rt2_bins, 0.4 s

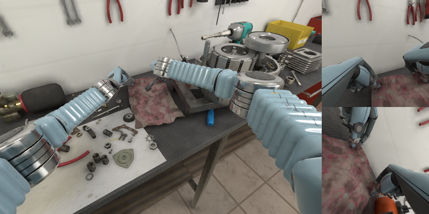R 784 -257 933, 13 -46 -88, 99 10 9, 0, tips 18 76 127, 19 90 127, 7 65 81, -10 65 58, -22 63 51. L 795 -102 934, 20 -58 -79, -97 -3 -22, 0, tips 16 -78 126, 19 -89 127, 7 -72 68, -10 -65 58, -22 -63 51. Head -19 41. Camera 126 -27 1357, 71 -24 -66, -32 -95 0

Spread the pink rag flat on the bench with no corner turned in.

0 129 127 123 127 131 128 255 128 128 128 128 128 128 128 128 128 128 128 128 128 128 128 129 129 125 128 131 128 255 128 128 128 128 128 128 128 128 128 128 128 128 128 128 128 128 128
